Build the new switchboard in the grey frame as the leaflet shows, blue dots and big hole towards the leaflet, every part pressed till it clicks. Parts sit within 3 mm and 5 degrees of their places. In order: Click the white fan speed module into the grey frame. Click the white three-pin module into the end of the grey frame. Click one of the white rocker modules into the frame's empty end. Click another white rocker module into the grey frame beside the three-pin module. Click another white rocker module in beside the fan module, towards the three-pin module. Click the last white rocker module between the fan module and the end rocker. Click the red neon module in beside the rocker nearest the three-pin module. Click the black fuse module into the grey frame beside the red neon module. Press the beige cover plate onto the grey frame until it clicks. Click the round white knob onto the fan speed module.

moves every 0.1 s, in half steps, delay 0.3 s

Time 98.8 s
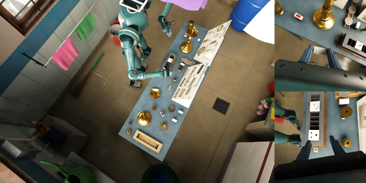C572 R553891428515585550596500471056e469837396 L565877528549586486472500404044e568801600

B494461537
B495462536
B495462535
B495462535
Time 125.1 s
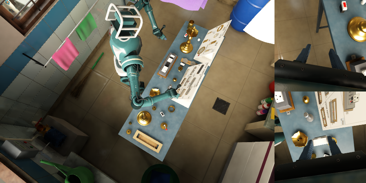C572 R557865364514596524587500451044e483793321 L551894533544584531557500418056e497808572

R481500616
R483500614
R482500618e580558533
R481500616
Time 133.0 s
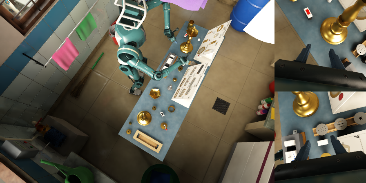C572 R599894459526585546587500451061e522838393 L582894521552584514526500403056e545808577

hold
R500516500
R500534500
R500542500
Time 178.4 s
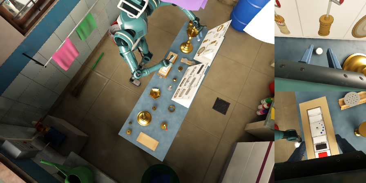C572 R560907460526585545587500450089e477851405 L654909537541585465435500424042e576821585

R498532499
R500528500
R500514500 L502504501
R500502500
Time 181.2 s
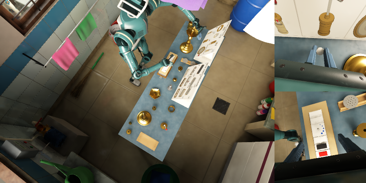C572 R560902460526585546587500451104e477849403 L654910536541585465435500424022e576822584

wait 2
R491492474500510500500 L500464500500504500500
R482486449500522500500 L500426500500508500500
R475482432500530500500 L498398499500510500500
R472480422500532500500 L499386497500512500500
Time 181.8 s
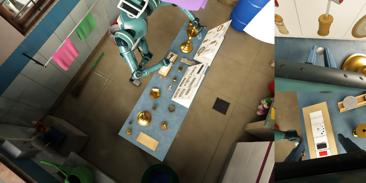C572 R560902459527585546586500450104e476849402 L653909536540585465435500424022e576820586

R473478418500534500500 L499382497500512500500e491444535
R472480420500534500500 L497382495500512500500
R476484434500528500500 L495382490499512502500
R484486451500520500500 L488384484499512502500
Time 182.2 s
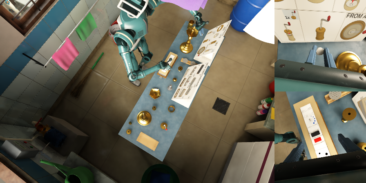C572 R554897443537585538573500431104e463845394 L653886536538584462429500430022e574808594

R491494474500510500500 L484390472500512500500
L478392462500512500500
L470398449500512500500
L463404438500514500500
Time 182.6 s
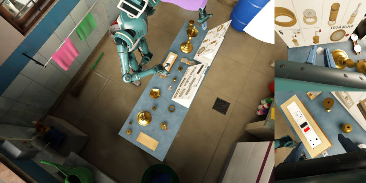C572 R550894431543585531559500419104e455842391 L652863534535585459424500435022e572802598

R500500500 L461410431499512502500e511466478
L459414429499512502500e513464473
L457416428500512500500e514466469
L455416428500512500500
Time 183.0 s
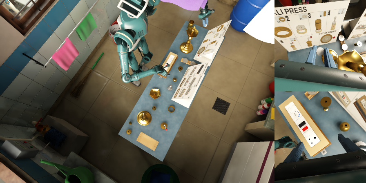C572 R550894430543585531558500419104e454841391 L646840523531584456418501443022e573795597

L452418426500512500500
L446428425500514500500
L431450424500514500500
L417478428499512502500
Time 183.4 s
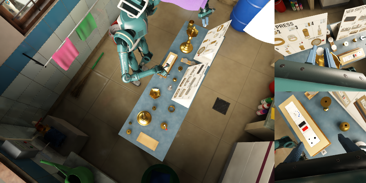C572 R550894430543585531558500419104e454841391 L635819505526585453413500451022e576786589

L408510438499512502500e502488488
L407538448500512500500
L405558456500512500500
L407568463499512502500
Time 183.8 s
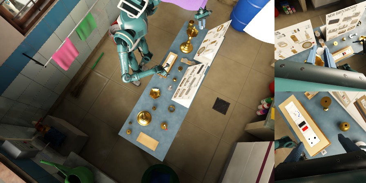C572 R550894430543585531558500419104e454841391 L619810489521585451408500460022e578781583

L408570465497512501500
L408570465499514502500
L410568466500514500500
L410572466500512500500
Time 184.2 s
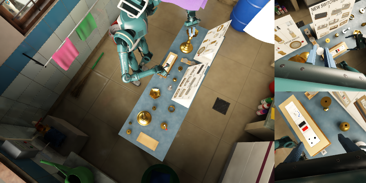C572 R550894430543585531558500419104e454841391 L598823479517585449405500468022e579785581

L418578468500512500500e513516458
L425588471499512502500
L440596477499512502500
L453606483500512500500
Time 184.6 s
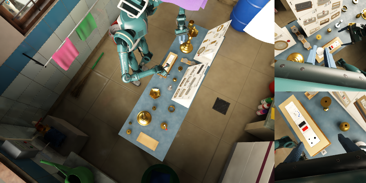C572 R550894430543585531558500419104e454841391 L578839471512585448403500478022e582788573

Re500498500 L471612491500512500500e506558473
L485614495500512500500e502560482
L492616498500512500500e498562485
L498614499500512500500e495562484
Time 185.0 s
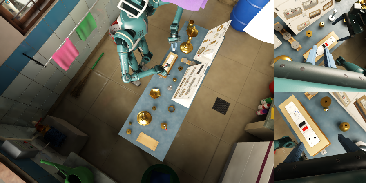C572 R550894430543585531558500419104e454841391 L567859467508585447401500486022e584797566

L500602500498510499500e493556489
L499586502498508499500e493544489
L499556502500506500500
L500530500
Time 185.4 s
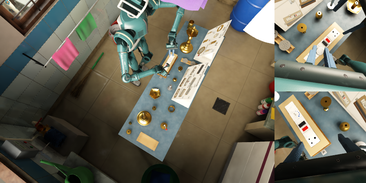C572 R550894430543585531558500419104e454841391 L565887466502585447400500496022e583813561

L500514500
hold
hold
hold
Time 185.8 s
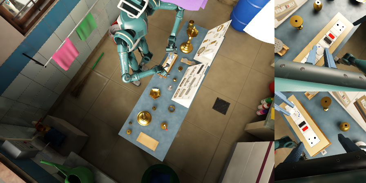C572 R550894430543585531558500419104e454841391 L564898466500585447400500500022e583818560

hold
hold
L502498501
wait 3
L500508500
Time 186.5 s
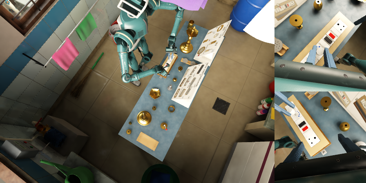C572 R550894430543585531558500419104e454841391 L565898466500585447400500500022e583817560

L502516501
L502518501
L500514500
L500514500
L500514500
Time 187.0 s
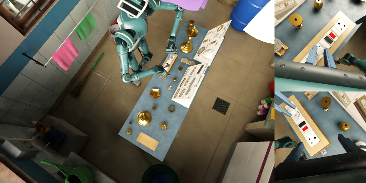C572 R550894430543585531558500419104e454841391 L565900466500585447400500500022e582819559

L500516500
L500516500
L500520500
L499524502502500501500
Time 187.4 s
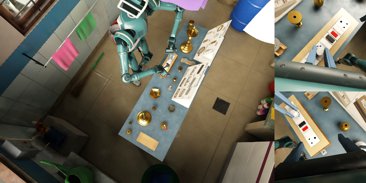C572 R550894430543585531558500419104e454841391 L565903466500585447400500500022e582821559

L499524502
L499520502
L499510502
L499498502
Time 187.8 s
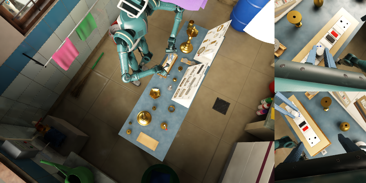C572 R550894430543585531558499419104e454841391 L565904466500584445400500500022e581822560

L499496502
hold
hold
hold
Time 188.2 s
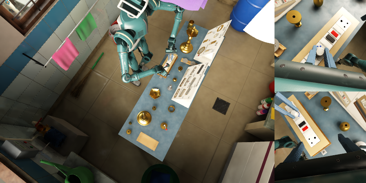C572 R550894430543585531558500419104e454841391 L565904466500584446400500500022e582822559

L500500500500500500500
hold
hold
hold
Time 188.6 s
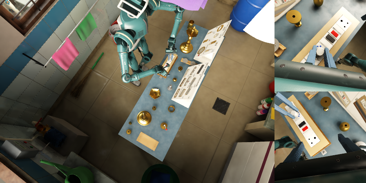C572 R550894430543585531558500419104e454841391 L565904466500584446400500501022e581822559

L500500500500500500515
hold
hold
hold
L500498500
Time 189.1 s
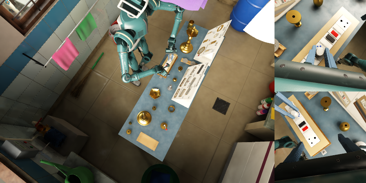C572 R550894430543585531558500419104e454841391 L565904466500584446400500501029e582821559

L499482502
L499458502
L500426500
L503398499500498500532e513434512
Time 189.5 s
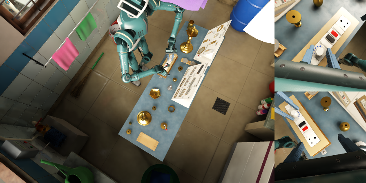C572 R550894430543585531558500419104e454841391 L565904466500584446400500501037e582821559

L500396500
L499412502502500501500
L500438500
L501464498
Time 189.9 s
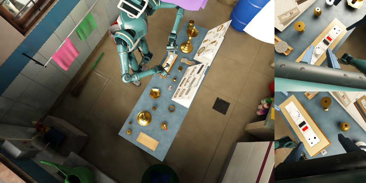C572 R550894430543585531558500419104e454841391 L565885466500584446400500500043e584812562

L500484500
hold
hold
L501500498
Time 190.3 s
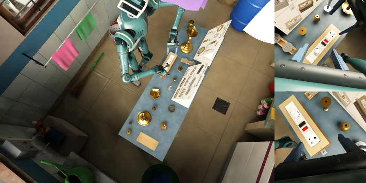C572 R550894430543585531558500419104e454841391 L565874466500585447400500500069e584804564

hold
hold
hold
hold
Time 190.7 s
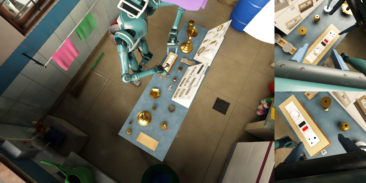C572 R550894430543585531558500419104e454841391 L565873466500585447400500500069e584803564

hold
hold
hold
hold
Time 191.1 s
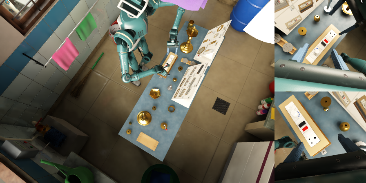C572 R550894430543585531558500419104e454841391 L565873466500585447400500500069e584803564

done
